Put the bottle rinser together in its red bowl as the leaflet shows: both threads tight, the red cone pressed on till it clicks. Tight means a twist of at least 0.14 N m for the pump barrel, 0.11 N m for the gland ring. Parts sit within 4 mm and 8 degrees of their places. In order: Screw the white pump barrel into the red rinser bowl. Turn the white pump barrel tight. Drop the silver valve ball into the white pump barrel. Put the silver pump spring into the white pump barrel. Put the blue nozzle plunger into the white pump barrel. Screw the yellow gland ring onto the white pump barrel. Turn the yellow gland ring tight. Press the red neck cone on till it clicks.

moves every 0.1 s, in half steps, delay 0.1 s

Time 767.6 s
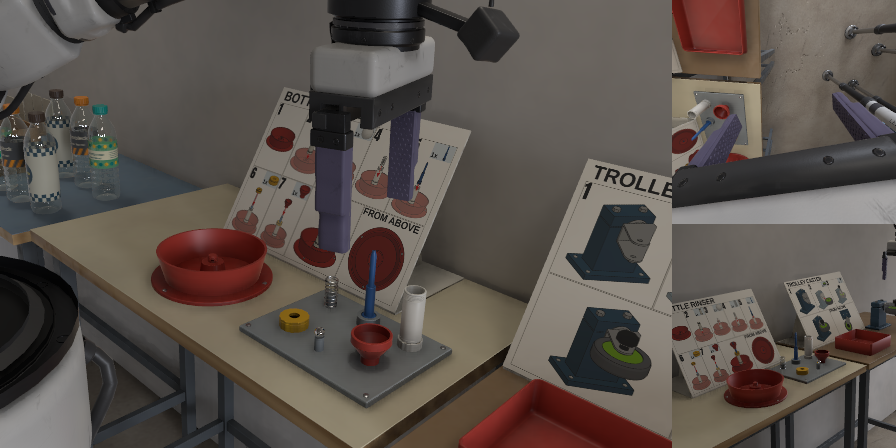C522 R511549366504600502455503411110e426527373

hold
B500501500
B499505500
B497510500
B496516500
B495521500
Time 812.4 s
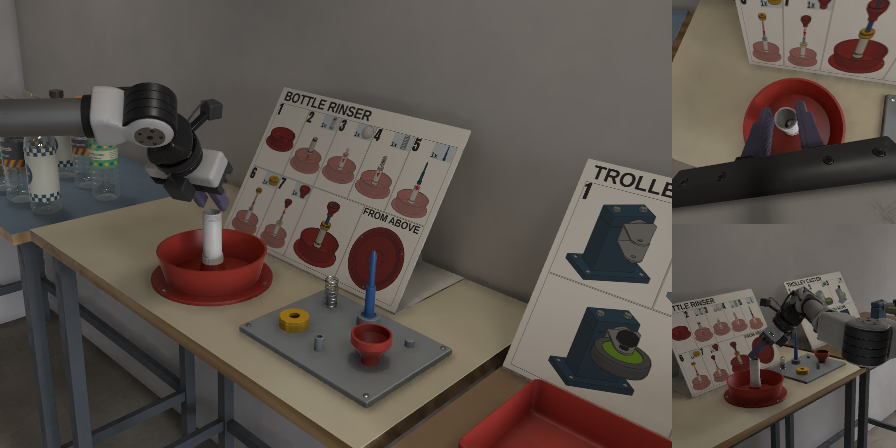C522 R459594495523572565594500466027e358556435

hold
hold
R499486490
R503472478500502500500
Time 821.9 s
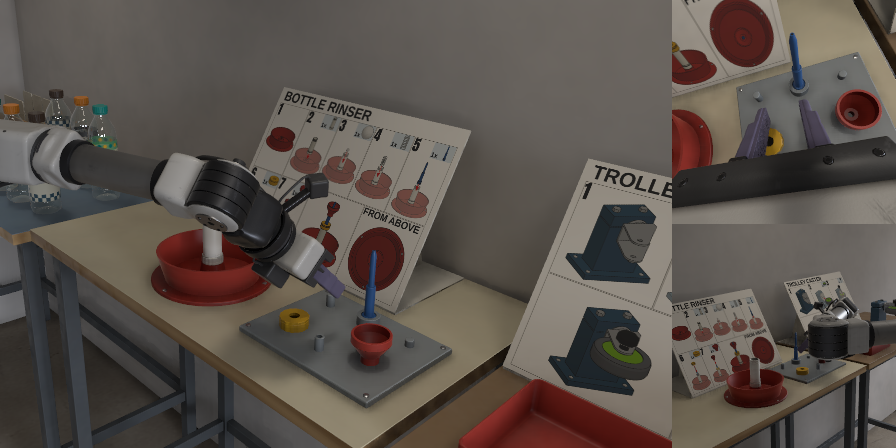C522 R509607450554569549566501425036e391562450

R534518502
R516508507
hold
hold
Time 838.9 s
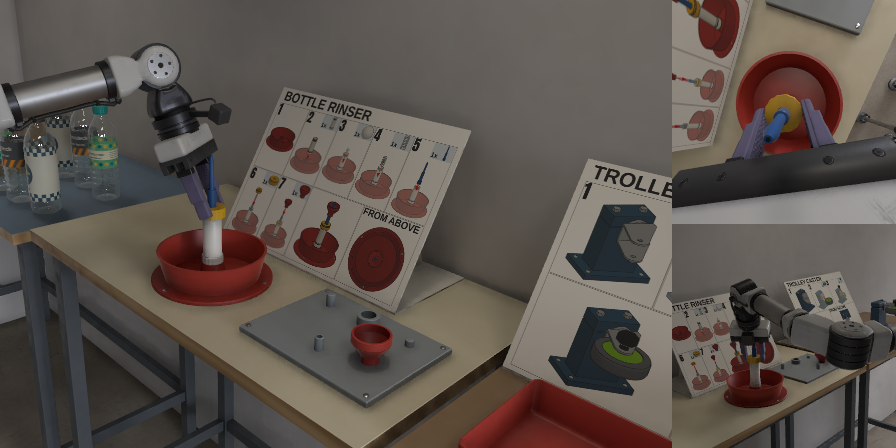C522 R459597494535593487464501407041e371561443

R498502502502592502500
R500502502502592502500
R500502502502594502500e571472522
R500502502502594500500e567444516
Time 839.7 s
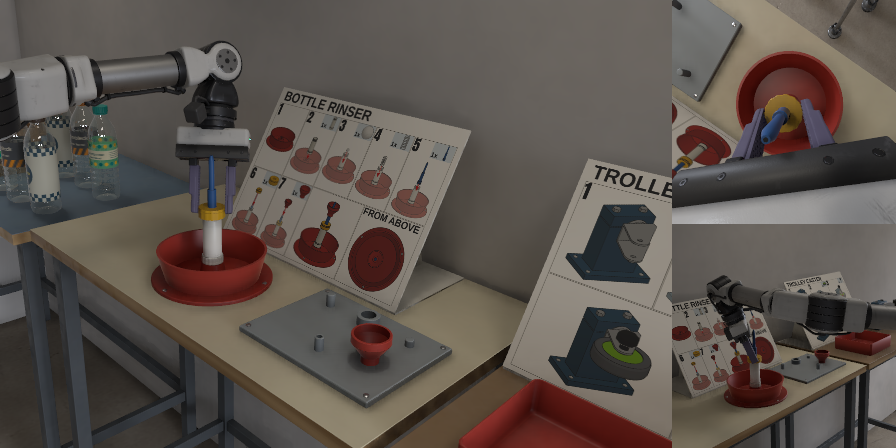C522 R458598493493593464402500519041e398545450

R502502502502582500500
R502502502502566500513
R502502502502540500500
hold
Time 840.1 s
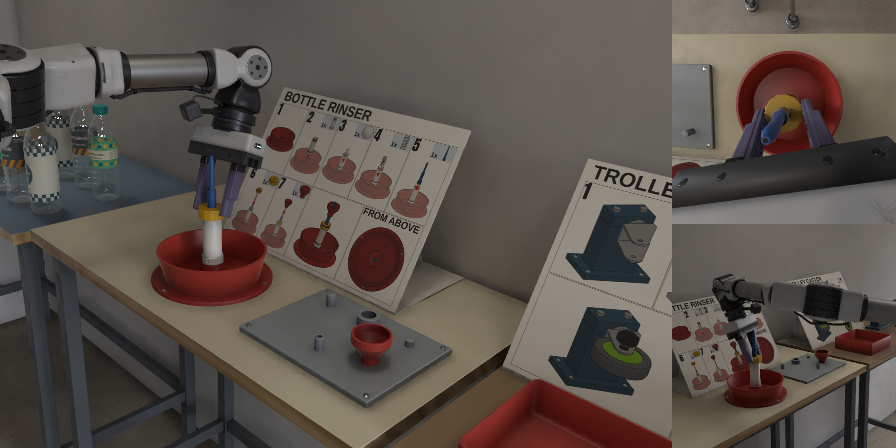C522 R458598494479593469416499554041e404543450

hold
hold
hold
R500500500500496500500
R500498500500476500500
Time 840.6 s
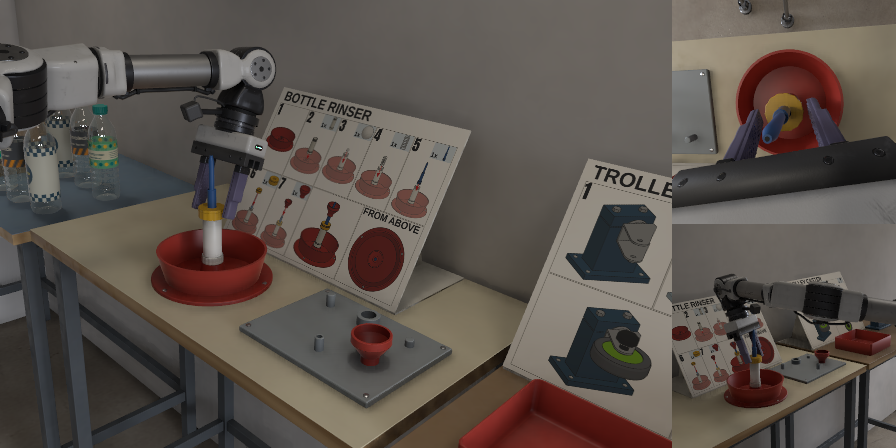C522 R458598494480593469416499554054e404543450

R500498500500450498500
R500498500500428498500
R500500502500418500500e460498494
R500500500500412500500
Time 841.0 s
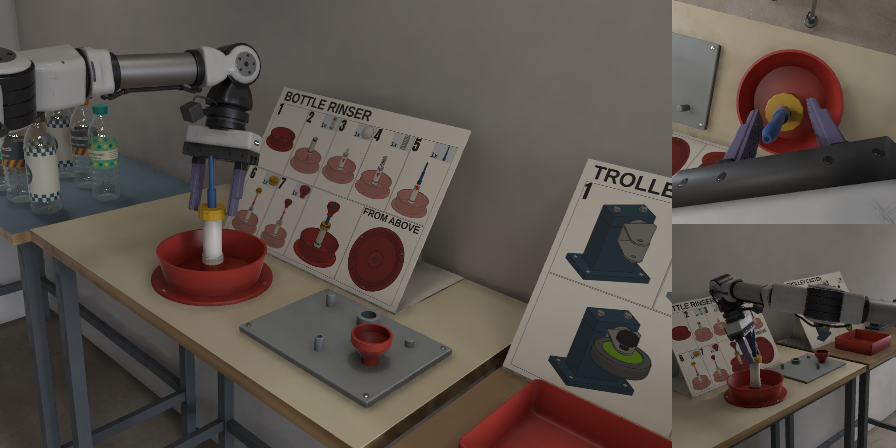C522 R458598494495593464401500514054e398544450

R500500500500410500500
R500498500500410498500
R500498500500412500500
R500500500500412500500e435482478
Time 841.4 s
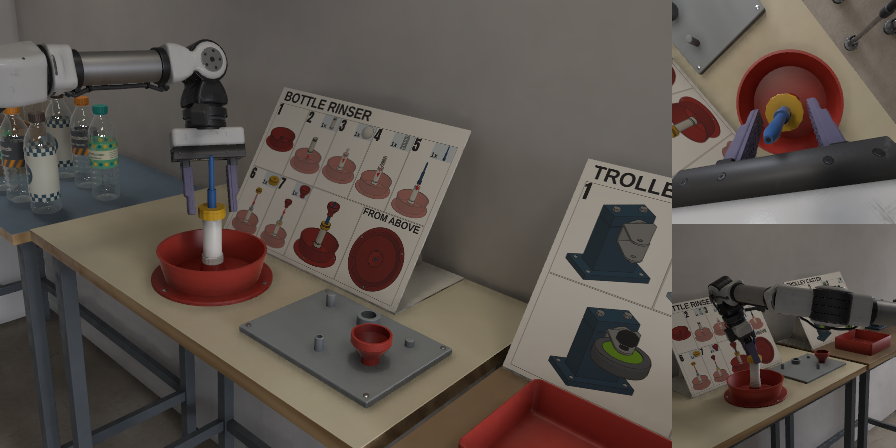C522 R458598494517593469412501453054e386542447

R500500502500410498500
R500500502500410498500
R500498500498410498500
R502500500498410498500e456454464
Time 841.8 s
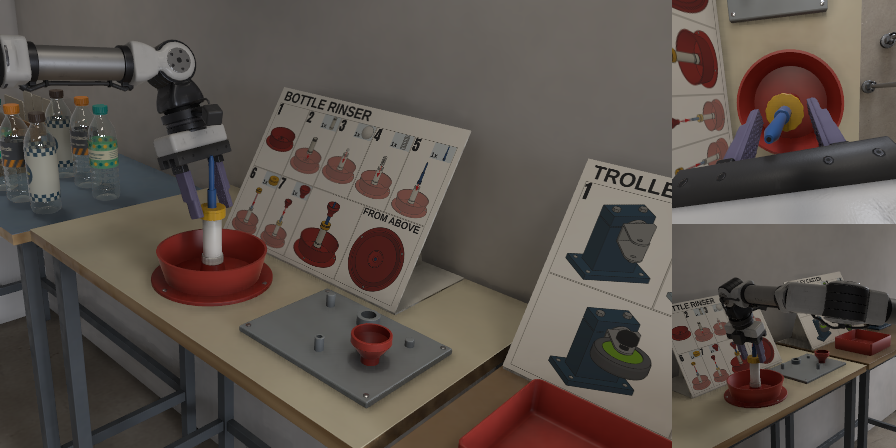C522 R458598494533593485456501410054e373537440

R500500500500410500500e460458466
R498500500500412500500e464472470
R498500500500412500500e467496480
R500500502500410498500e475500485
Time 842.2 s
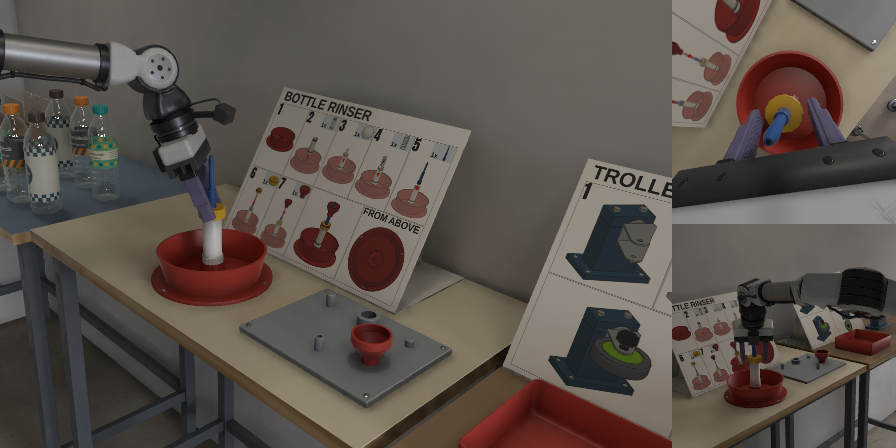C522 R458597494536593510524502403054e366531434

R502498500500410498500e484508493
R500500500500410500500e496506500
R500502500500410500500e506508508
R500500502500410500500e517506513
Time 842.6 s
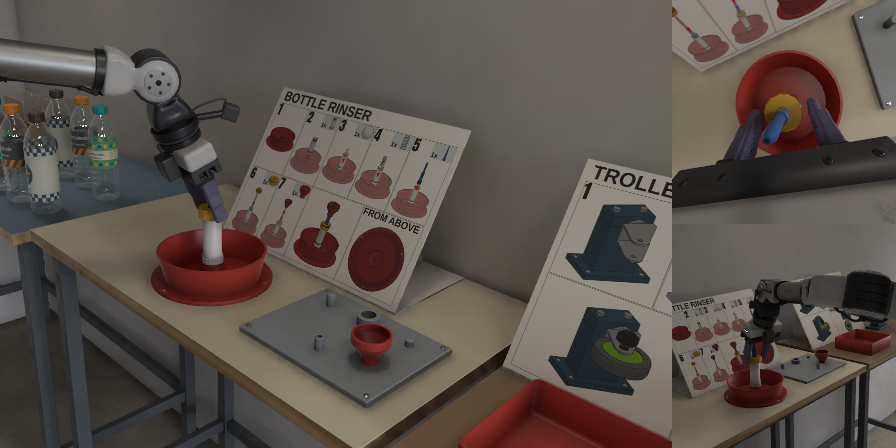C522 R459597494524592530576501436054e364532434

R500500500500410500500e529500516
R498500500500410500500e537504522
R500500500500410500500
R500500500500410500500
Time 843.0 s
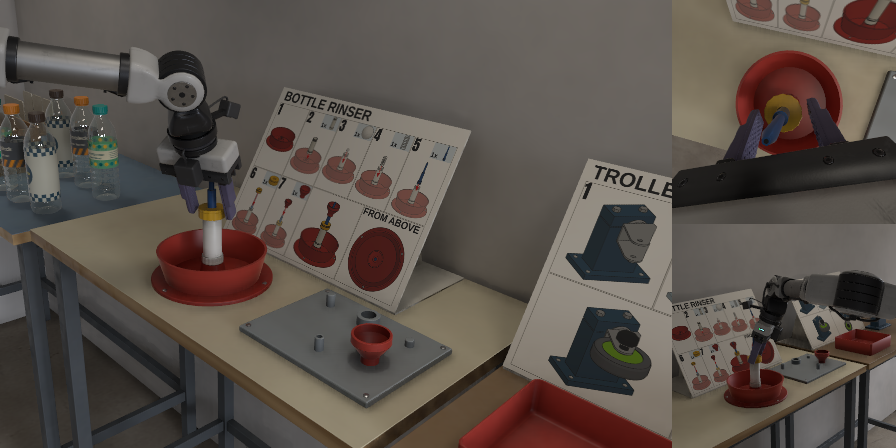C522 R458597494506592538599500485054e372533438

R500500500500410500500e567466516
R498500500500410500500
R498500500500410500500
R500500500500410500500
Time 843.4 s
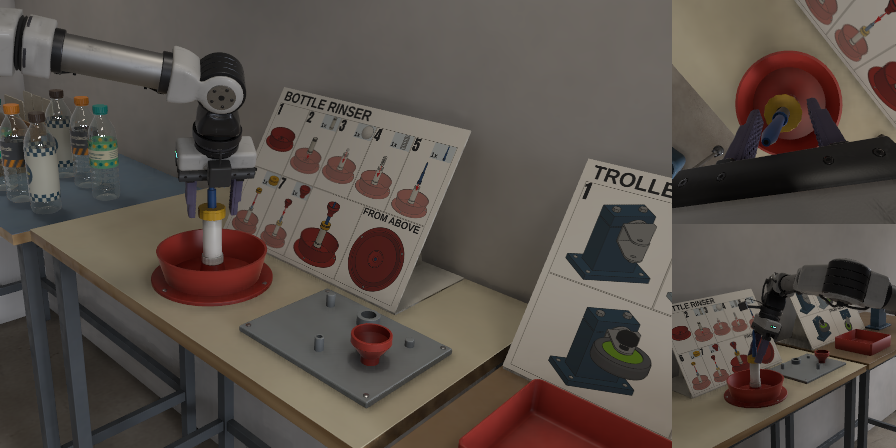C522 R458597494481593533585499553054e385528442

R500498500500410500500
R500498498500412500500
R500500498500412500500
R500500500500412500500
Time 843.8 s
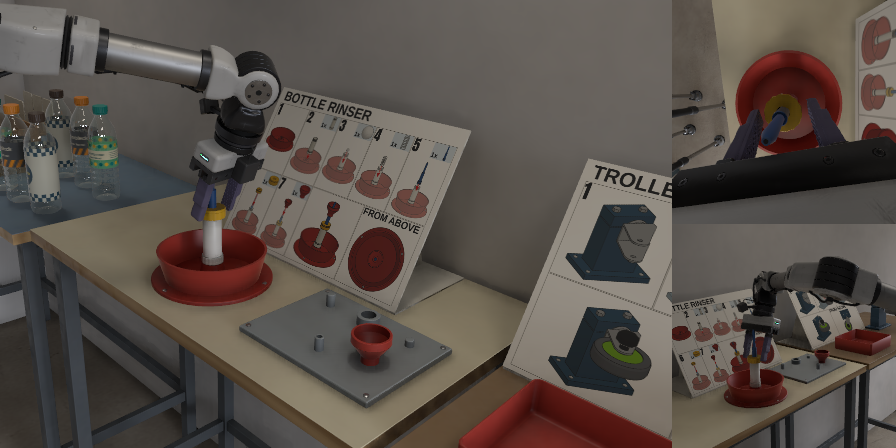C522 R458597494467593518545499589054e397529445

R500500500500412500500
R500502500500422500500
R500502498500436500476
R500500500500462500500
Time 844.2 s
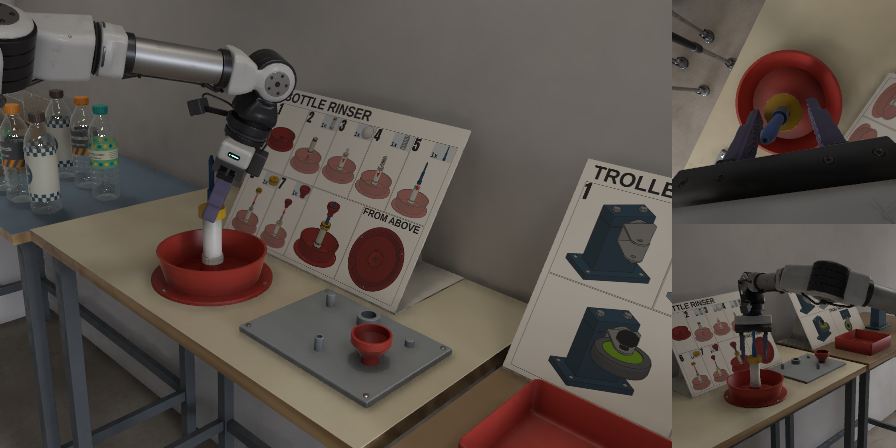C522 R458597494463593496488499599054e404532447

hold
R500500500
hold
hold
hold
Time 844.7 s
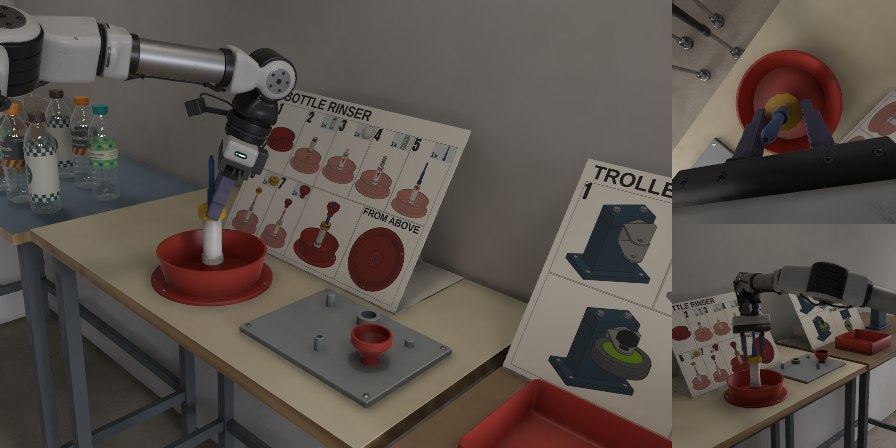C522 R458597494463593496486499599040e404532447

hold
R500500500500526500500
R500500502500554500500
R498500502500578500500
R500500502500588500500
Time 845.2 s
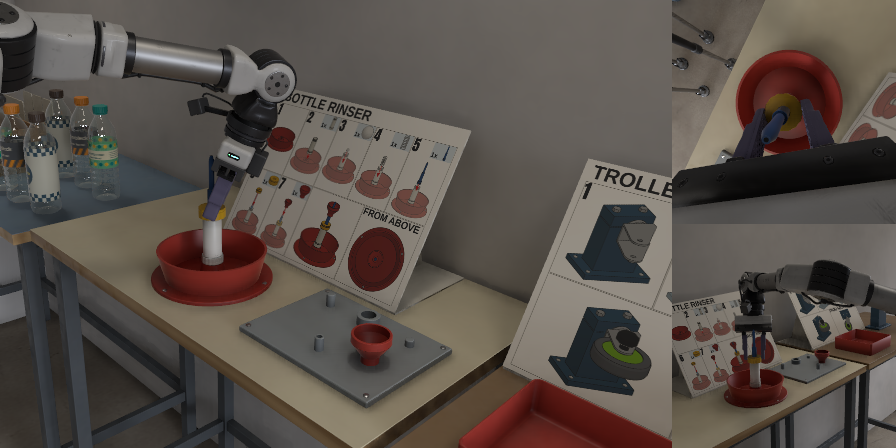C522 R458597494463593507517499599040e401530446

R500500502500594500500e449490489
R500500502500594500500e438516495
R500500502500594500500
R500500502500594500500
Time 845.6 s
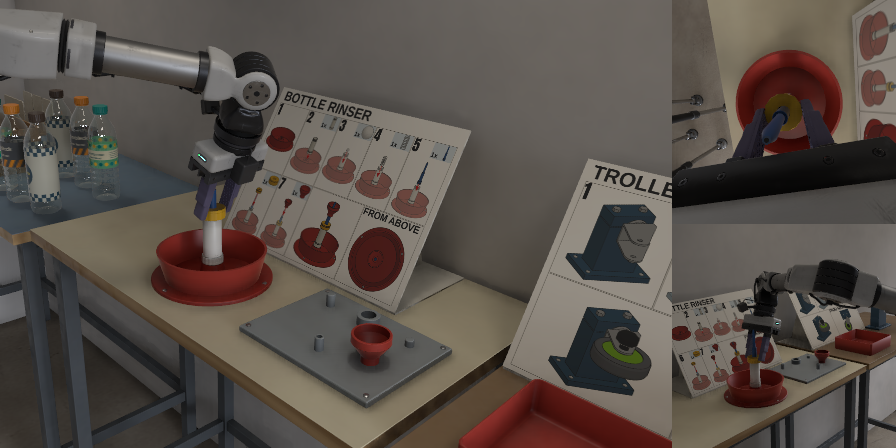C522 R458597494475593528574499567040e389531444

R500500502500596500500e431510482
R500500502500596500500
R500500502500594500500
R500500502500594500500
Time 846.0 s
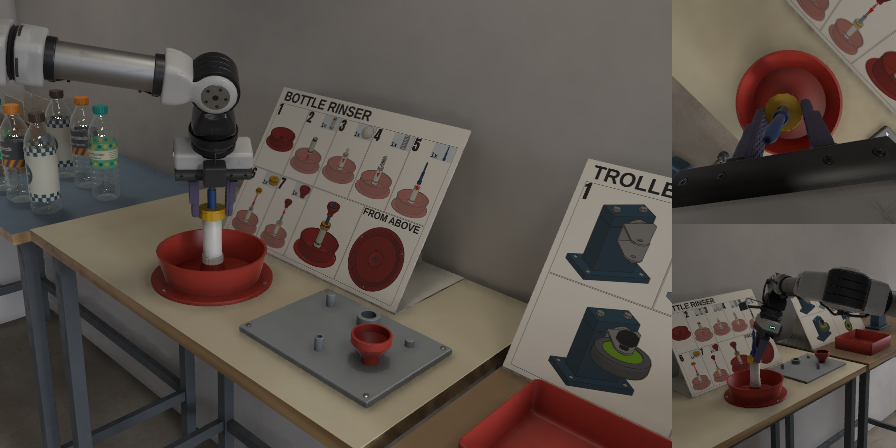C522 R458597494498592538600500507040e375533440

R500500502500594500500
R500500502500594500500
R502500502500594500500
R500500502500594500500e469536492
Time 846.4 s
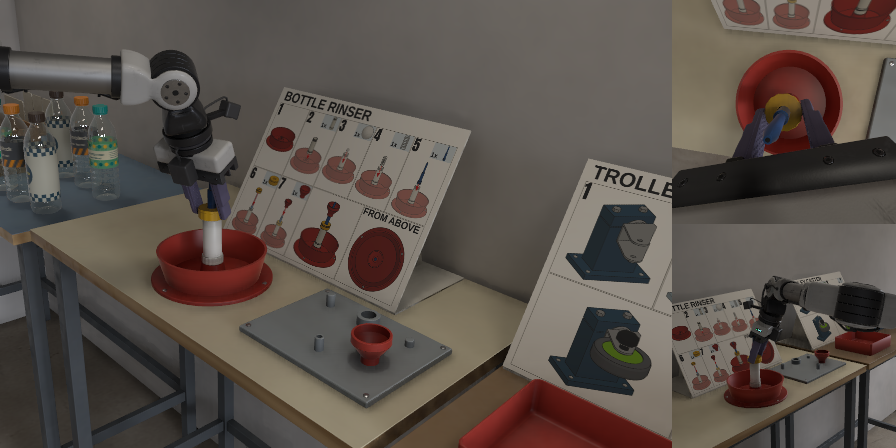C522 R458597494523592530578501437040e364541436

R500500502500594500500
R500500502500594500500
R500500502500594500500
R500500502500594500500
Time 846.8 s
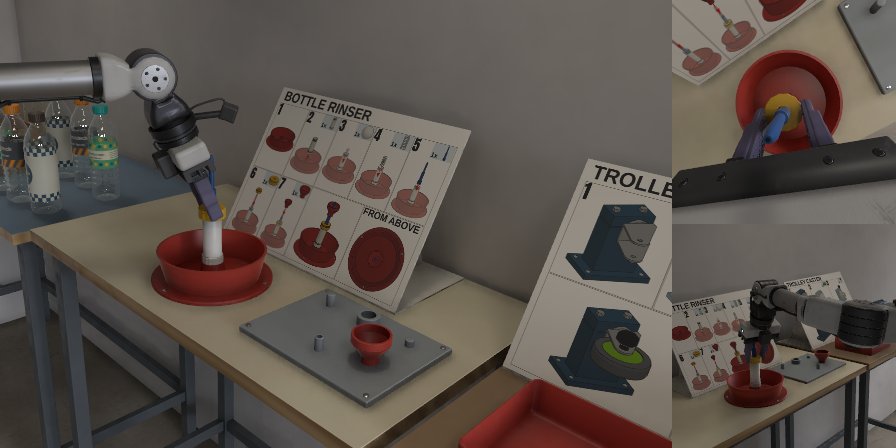C522 R458597494536593510523501403040e362549437

R500500500502594500500
R500500500500594500500
R500500500500596500500
R500500500500596500500
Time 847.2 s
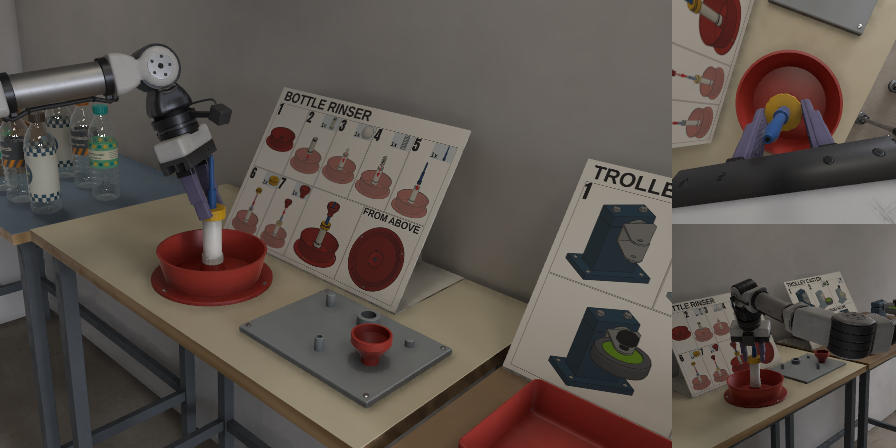C522 R458598494534593485458501409040e370556442

R500500500500594500500
R500500500500594500500
R500500500500594500500
R500500500500596500500e571466516
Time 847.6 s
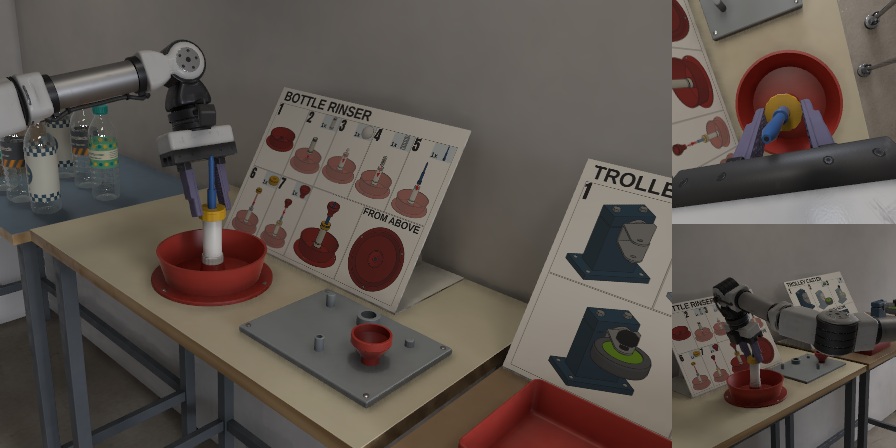C522 R458598494517593468411500454040e384556448

R500500500502596500500e567446510
R500500500502596500500e568434506
R500500500500594500500e564450502
R500500502500592500500
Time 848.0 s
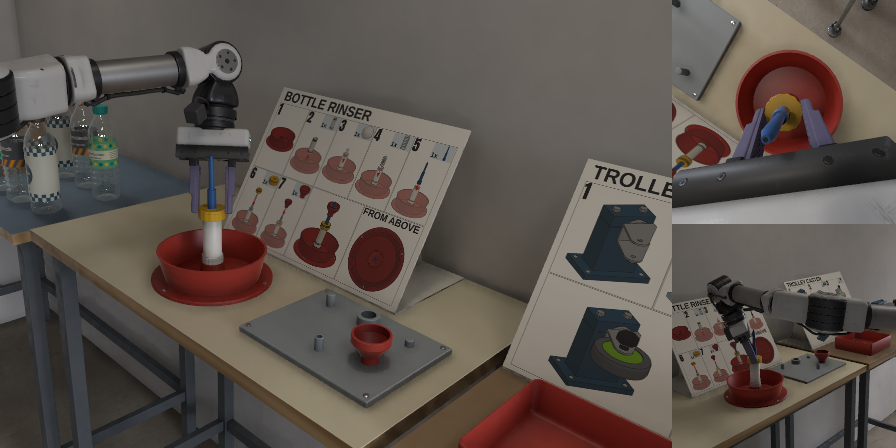C522 R458598494493593464402500519040e398545450

R500500502500582500500
R500500502500568500514
R500500500500540500500
hold
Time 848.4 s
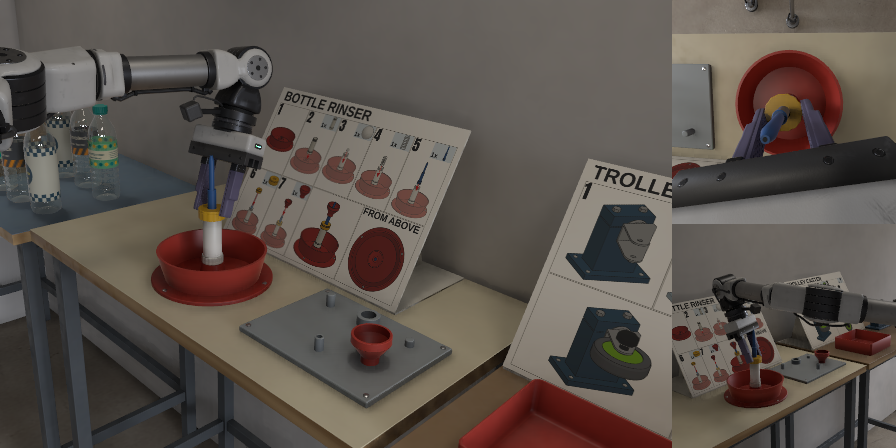C522 R458598494479593470417499555040e404544450

hold
hold
hold
hold
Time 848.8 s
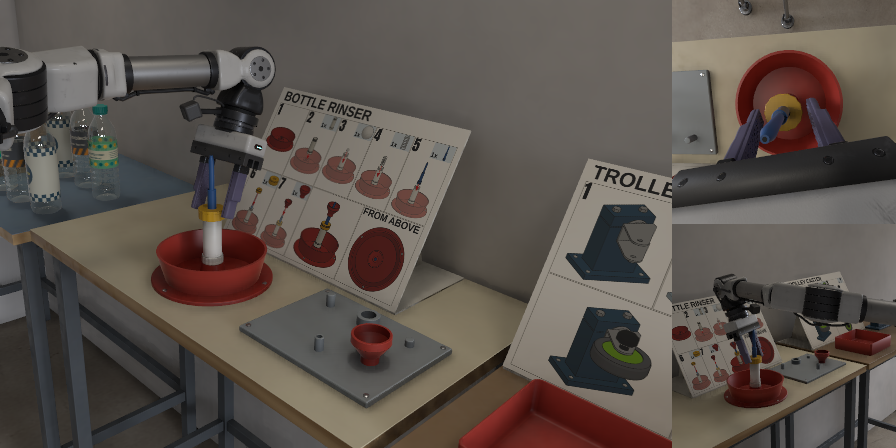C522 R458598494479593470417499555054e404544450

hold
R500500500500498500500
R500500500500476500500
R500500500500452500500
R500500500500430500500
R500500500500418500500e460496494
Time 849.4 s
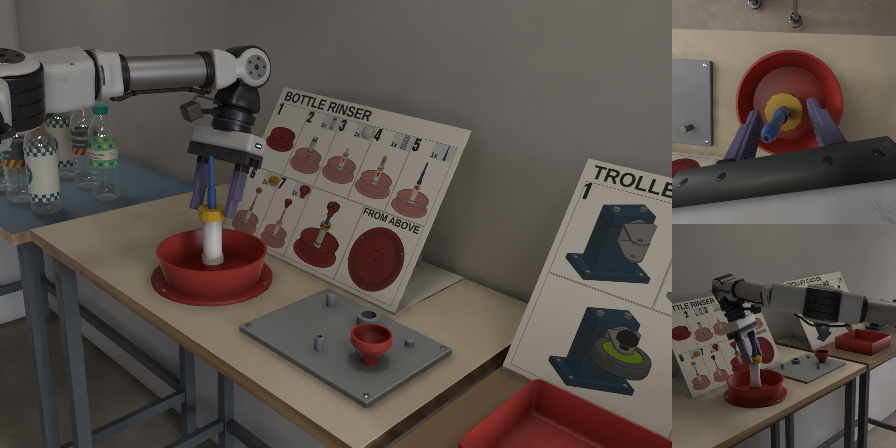C522 R458598494489593465404499529054e401545450

R500500500500412498500
R500500500500410498500
R500500500500410500500
R502500500500410500500
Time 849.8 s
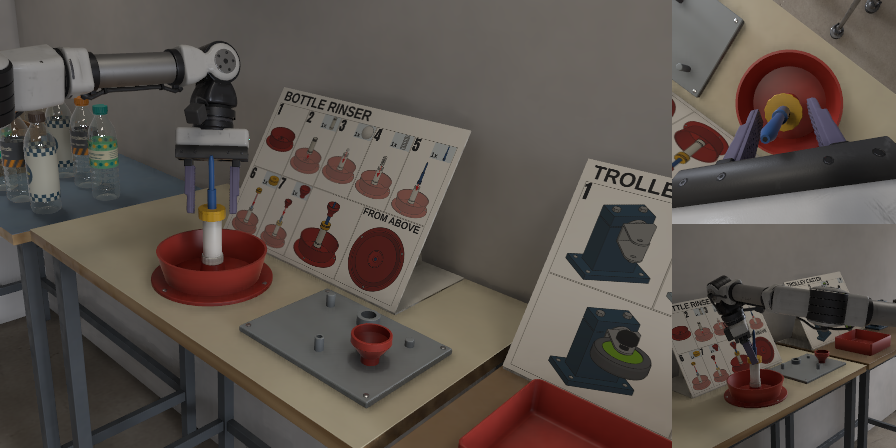C522 R458598494512593466405500468054e389544448

R500498502500410500500
R500498502500410498500
R500500502500410498500
R500500500500412500500
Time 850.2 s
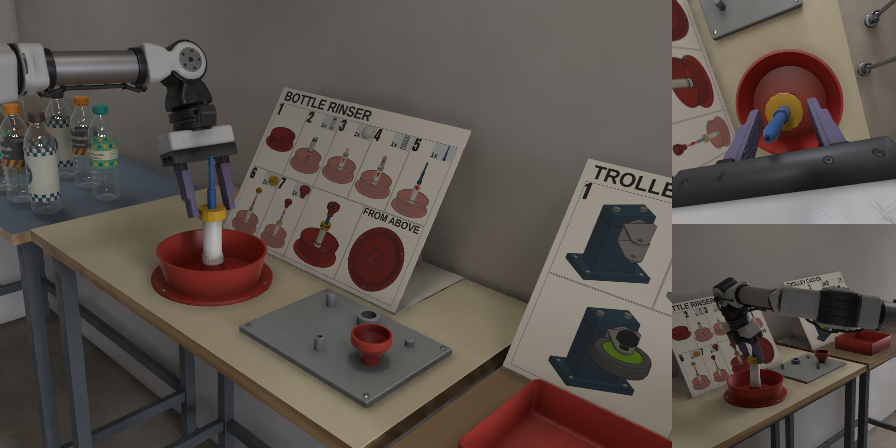C522 R458598494531593480443501418054e375541443

R500500500500412500500e452456465
R500500500500410498500
R500500500500410498500e466460468
R500500500498410500500e473482477
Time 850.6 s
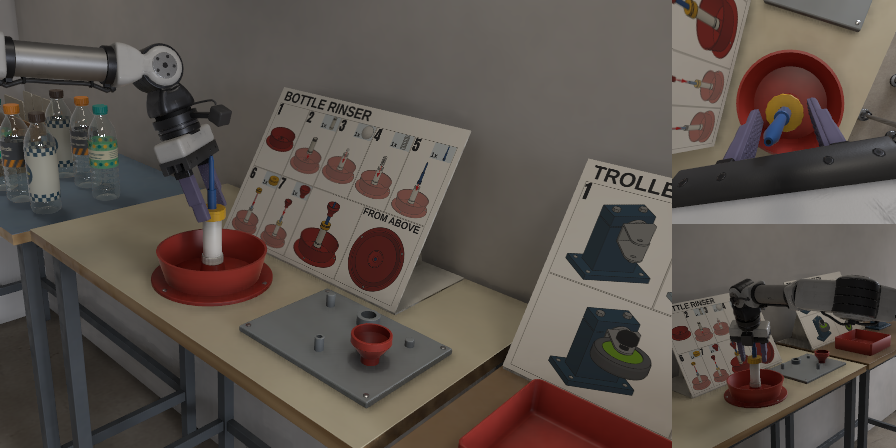C522 R458598494537593499494502400054e367532435

R500500500498412500500e477498485
R500500500500412500500e484506493
R500500500500410500500e494506498
R500500500500410500500e504508506
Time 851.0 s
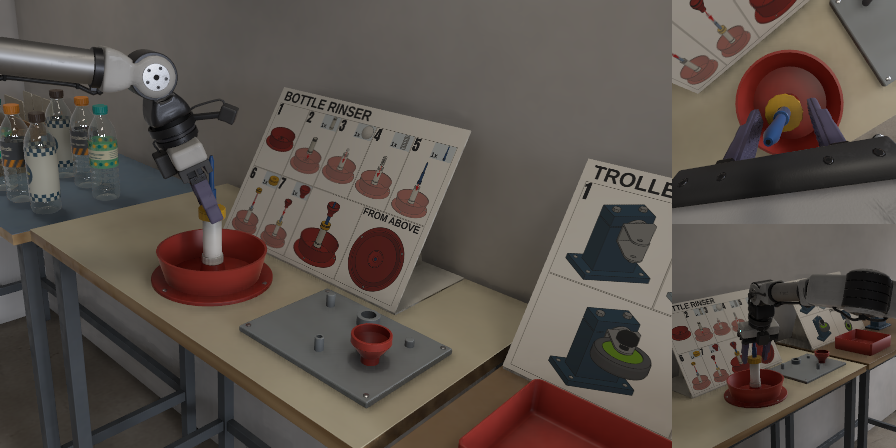C522 R458598494530593523559501419054e364532434

R500500502500410500500e519500511
R500498502500410500500e527506519
R500500502500410500500e539498522
R500500500500410500500e547492521
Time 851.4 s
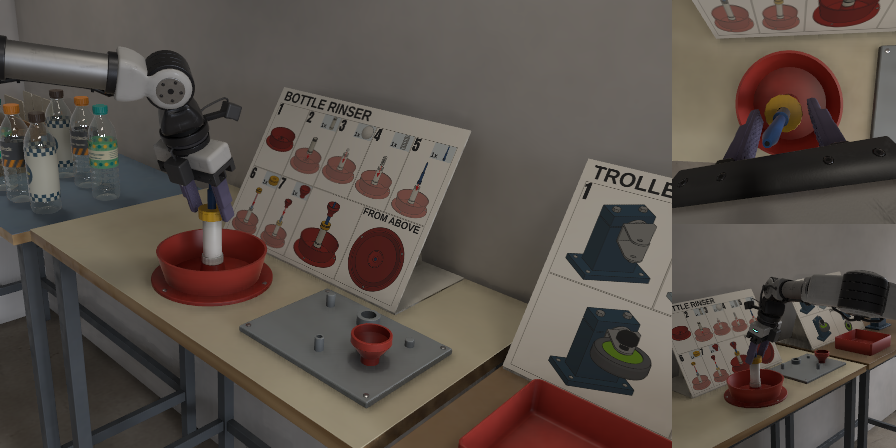C522 R458597494512593536595500469054e369533437

R498500500500410500500e554504527
R498500500500410500500
R500500500500410500500
R500500500500410500500e567494522
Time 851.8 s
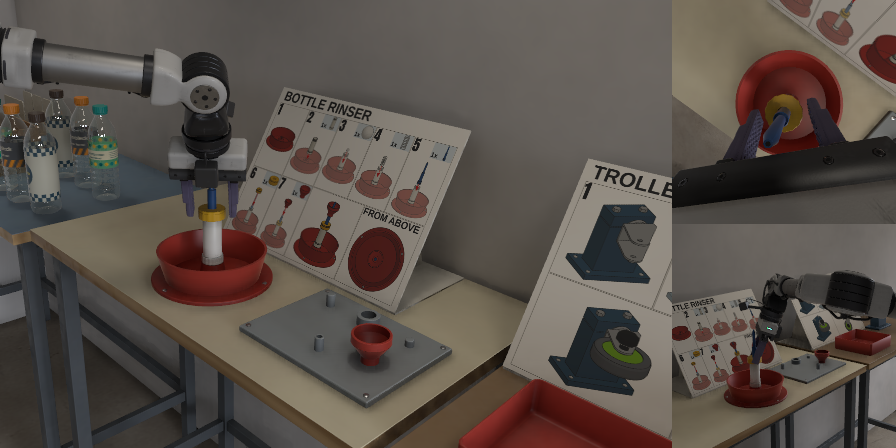C522 R458598494492593537597500523054e380533442

R500500498500410500500
R498500500500410502500
R500500500500410502500
R500500498500410500500
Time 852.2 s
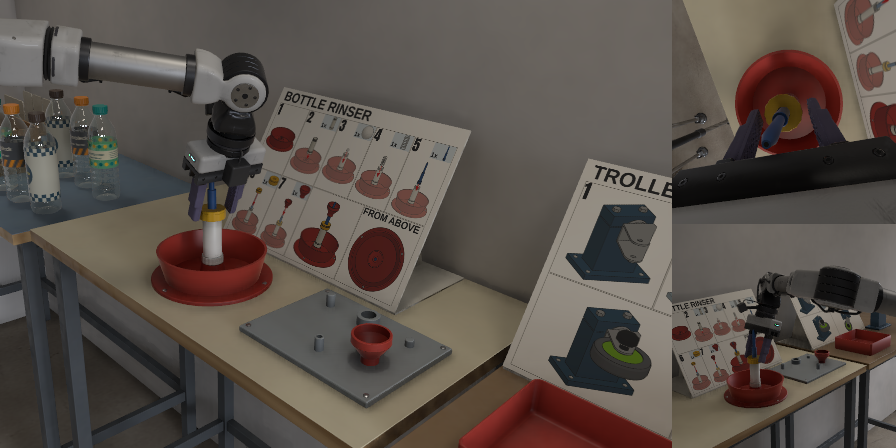C522 R458598494472593525565500576054e393533446

R500500498500412500500e550502507
R500500500500414500500
R500500500500422500500
R500500500500436500475
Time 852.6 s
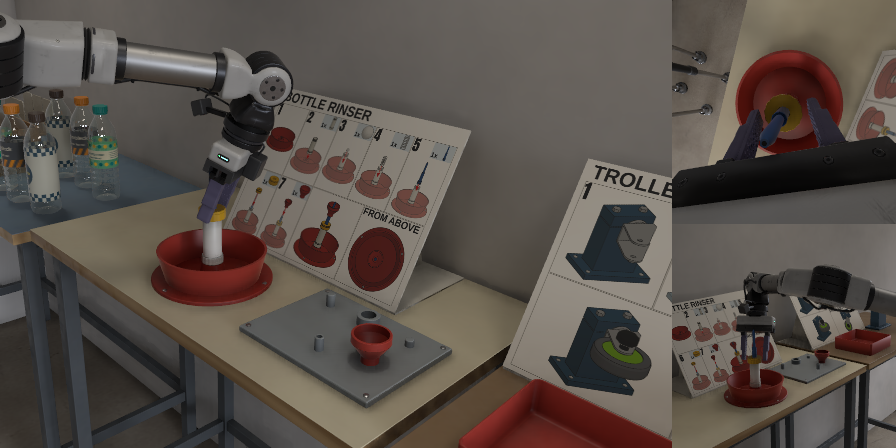C522 R458598494463593504509499600054e402534448

R500500500500462502500
hold
hold
hold
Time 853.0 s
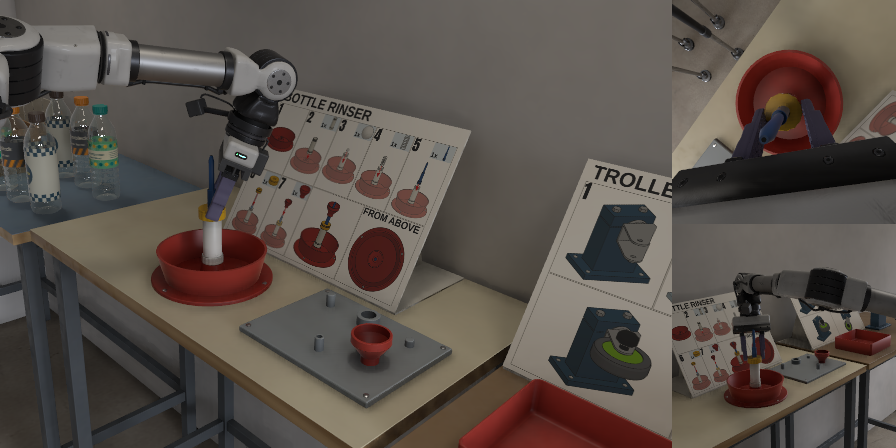C522 R458598494463593495486499599041e404535448

hold
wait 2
R500500500502526500500
R500500502500554500500
R498502502500578500500
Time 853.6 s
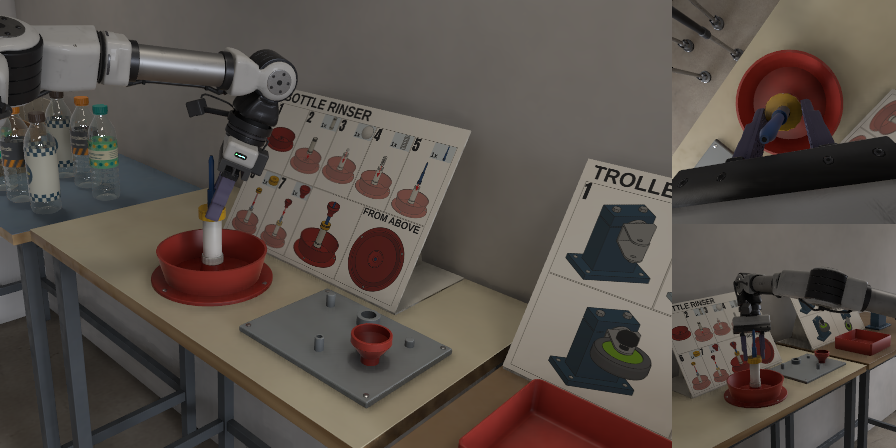C522 R458598494462593502504499600041e402534447

R500502502500588500500
R500502502500594500500
R500502502500594500500
R500502502500594498500
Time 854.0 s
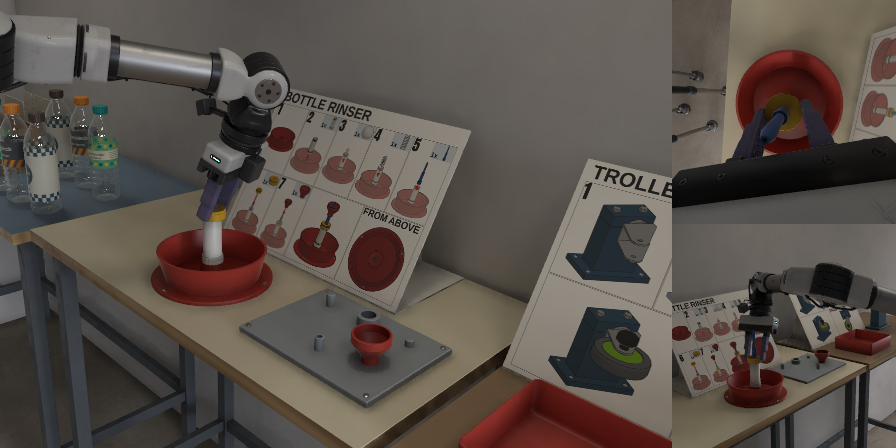C522 R458598494469592522556499583041e393531445

R500502502500596498500
R500502502500596500500
R500502502500594500500
R500502502500594500500
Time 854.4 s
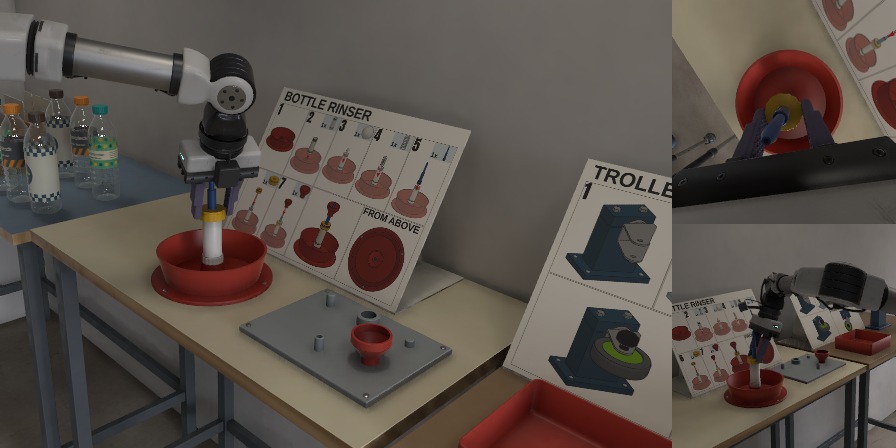C522 R458597494488592536595500530041e379531441

R500502502500594500500
R502502502500594500500
R502502502500594500500
R502502502500596500500
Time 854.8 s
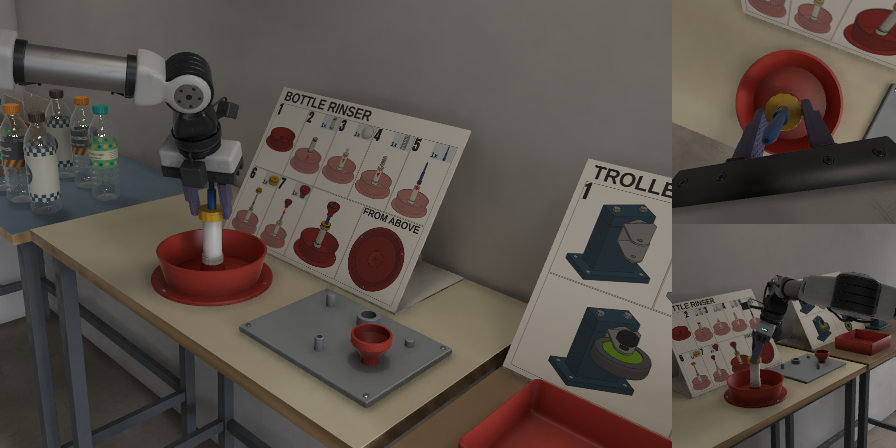C522 R458597494515592535591501458041e367537437

R500502502500596500500
R500502502500594500500
R500502502500594500500
R502502502500594500500
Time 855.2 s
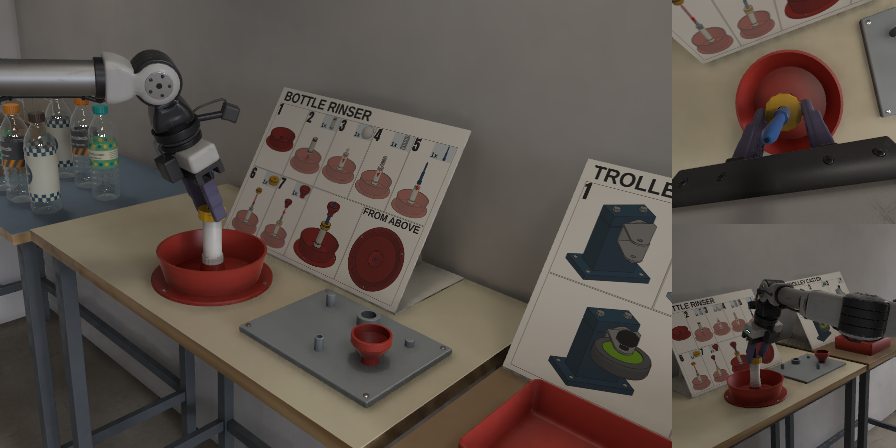C522 R458598494532592521553501415041e361547436

R500502502500594500500
R500502500500594500500
R500502500500594500500
R500502500500596500500
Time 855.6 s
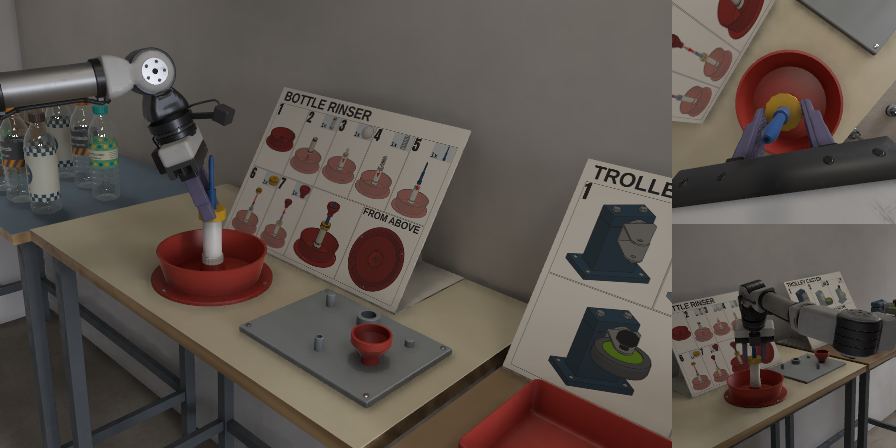C522 R458598494537593494482501402041e367555441

R500502500500596500500
R500502500500594500500
R500502500502594500500
R500502500502594500500
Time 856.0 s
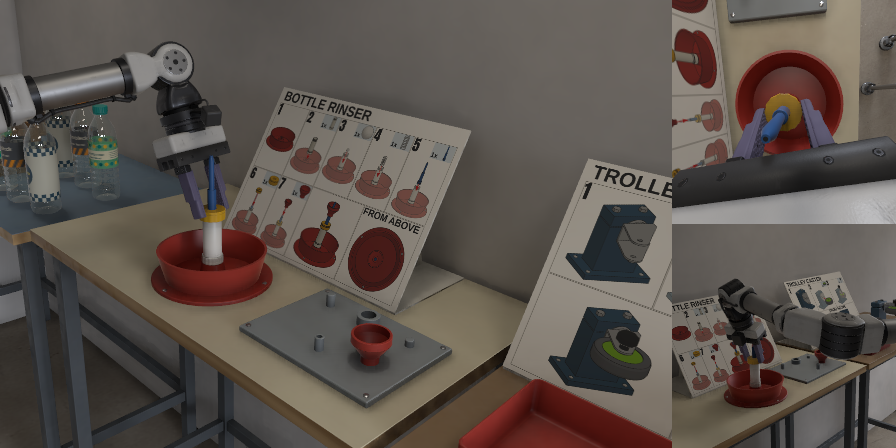C522 R458598494527593475431501428041e380557447

R500502500500596502500e577468520
R500502500500596502500e575438512
R500502500502596500500e568432506
R500502500502594500500e564444502
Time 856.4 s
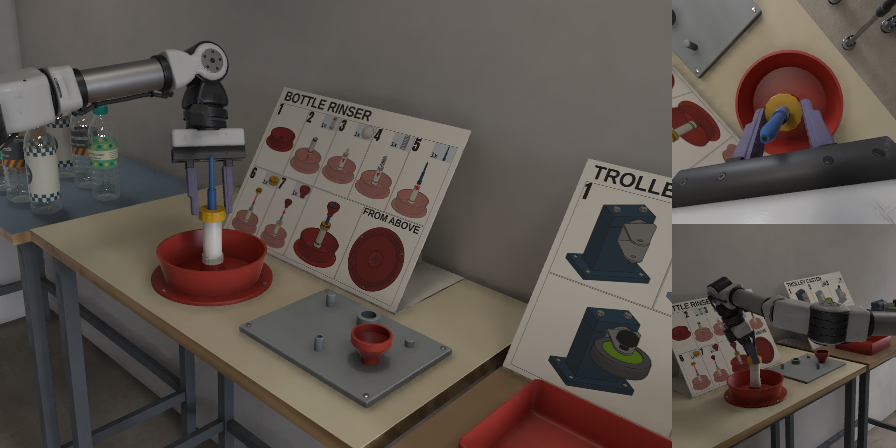C522 R458598494502593463400500495041e395548450

R500502500500592500500
R500502500500582500500
R500502502500568500513
R500502500502540500500
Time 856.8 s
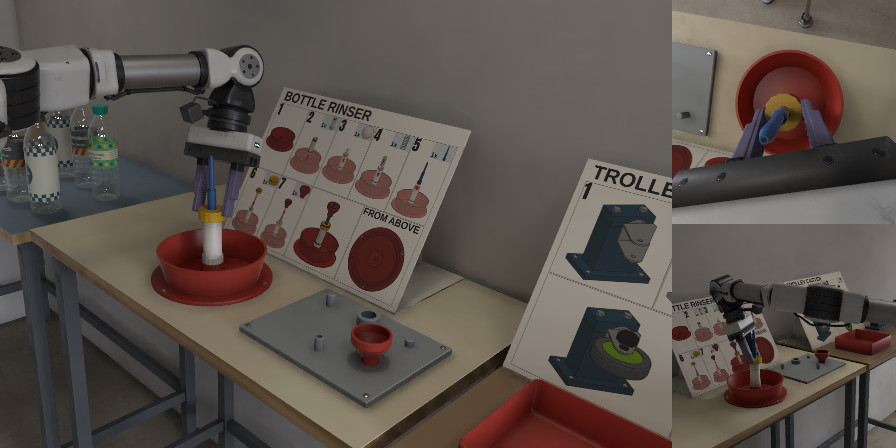C522 R458598494483593467411499545041e403544450

R500500500502516500500
hold
R500500502500496500500
R500500500500474500500
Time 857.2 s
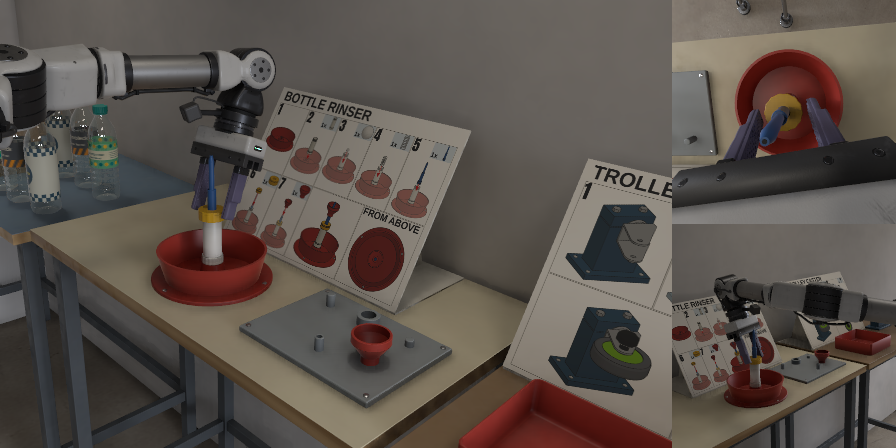C522 R458598494479593470417499556054e404543450

R500500500500450500500
R500500500500430498500e470500498
R500500500500418498500
R500500500500412500500
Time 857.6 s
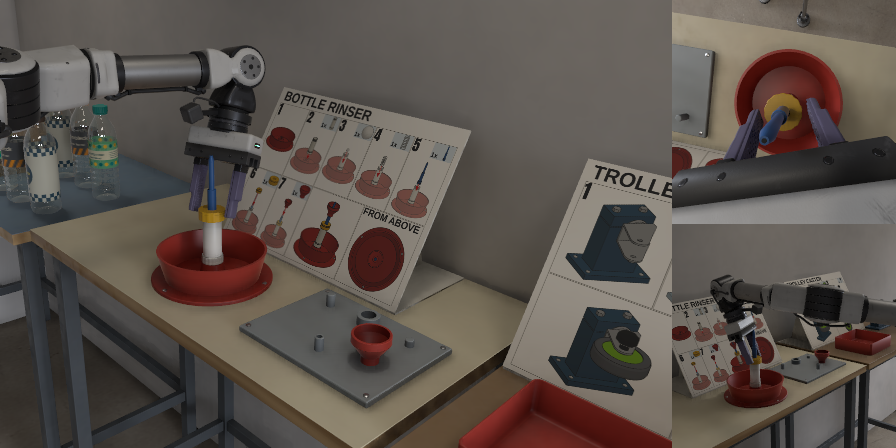C522 R458598494492593465403500522054e398544450

R502500500498410500500
R502500500500410498500
R500500500500410498500
R500498500500412500500e433480476
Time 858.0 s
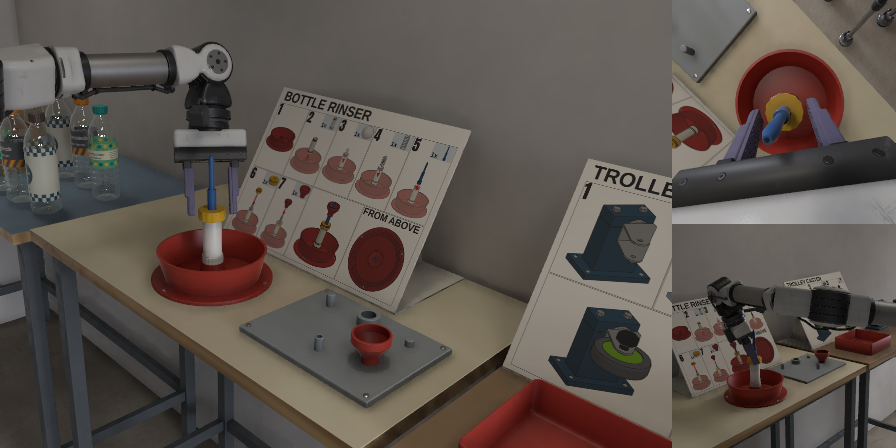C522 R458598494515593467408501461054e386543447

R500498500498412500500
R500500500500410500500
R500500502500410498500
R502500502500410498500
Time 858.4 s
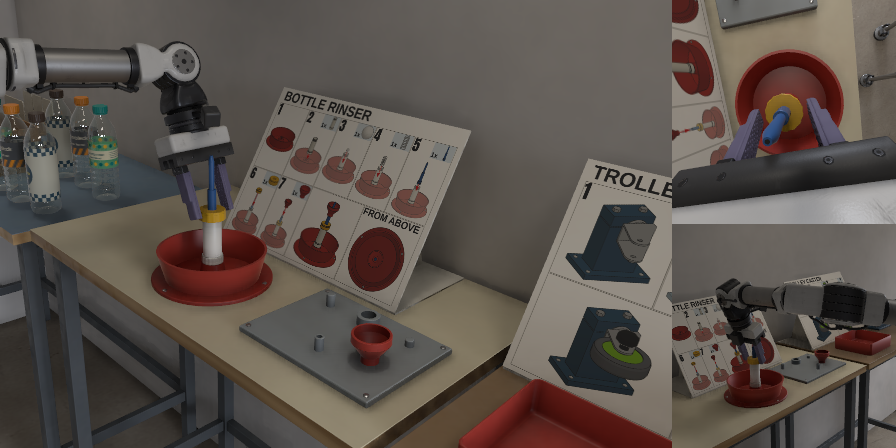C522 R458598494531593482449501414054e373538441

R500500500500410498500
R498500500500410500500e464470470
R498500500498412500500e467498480
R500500500498412500500e473508487
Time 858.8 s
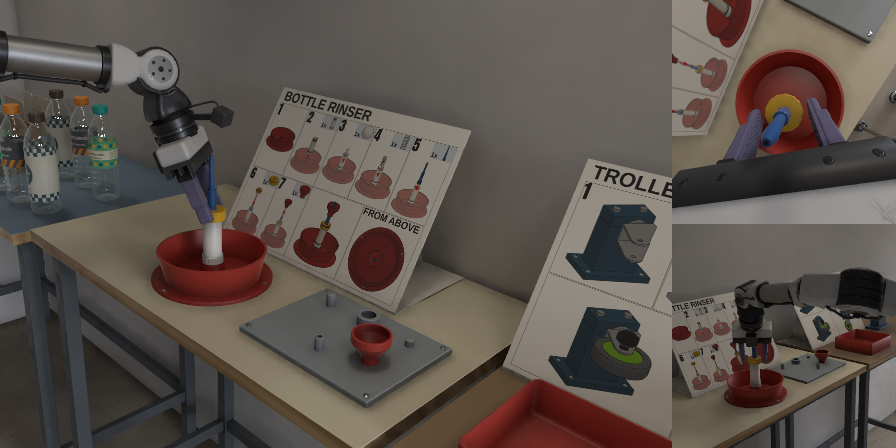C522 R458598494537593505508502400054e366532435

R500500500500410500500e485498491
R500498500500410500500e494502498
R500500500500410498500e506504506
R500502502500410500500e517508513
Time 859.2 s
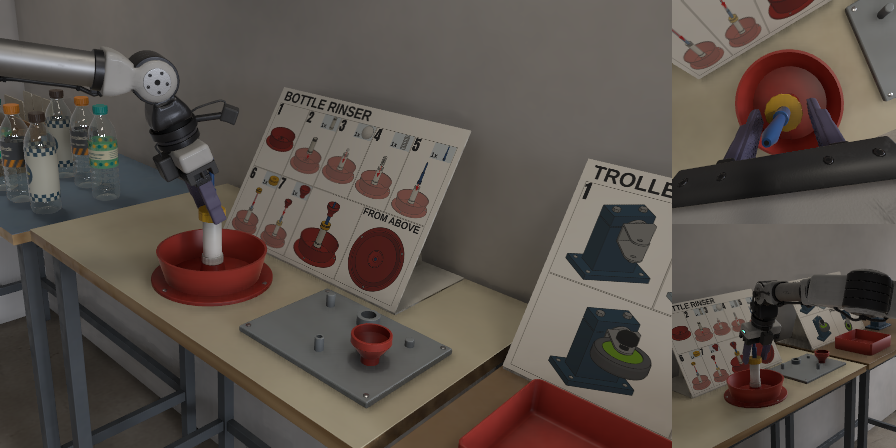C522 R458598494527592527570500429054e364533434

R500500502500410500500e531496516
R500498500500410500500e541504524
R500500500500410500500e547502525
R500502500500410500500
